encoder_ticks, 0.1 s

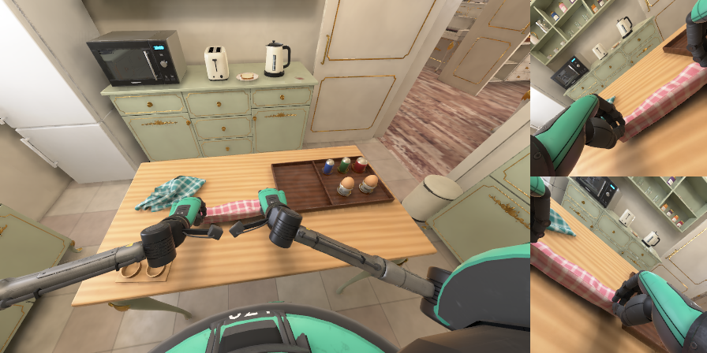R joints 13 33 -54 124 -15 -75 61, 400 -56 63, 25 1 -97, 97 5 25, 0, tips 15 44 122, 20 57 125, 4 56 124, -12 53 122, -28 55 110. L joints 42 62 -81 130 -4 -66 86, 399 147 63, 25 -2 -97, -97 4 -25, 0, tips 16 -46 121, 21 -58 125, 4 -55 124, -12 -53 121, -27 -55 109. Torso joints 367. Base. Head -8 46. Camera 90 -11 565, 67 -10 -74, -14 -99 0
2201,2424,1433,3462,1879,1191,2741,0,15,44,122,20,57,125,4,56,124,-12,53,122,-28,55,110,2520,2749,1124,3532,2006,1300,3025,0,16,-46,121,21,-58,125,4,-55,124,-12,-53,121,-27,-55,109,367,0,0,2048,1957,2572

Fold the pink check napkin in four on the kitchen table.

2128,2458,1378,3463,1694,1258,2851,0,17,55,117,20,47,121,4,55,123,-13,53,122,-28,54,110,2440,2750,1074,3530,1781,1287,3139,0,18,-56,117,20,-48,122,4,-53,123,-12,-54,121,-27,-55,109,368,0,0,2048,1957,2572
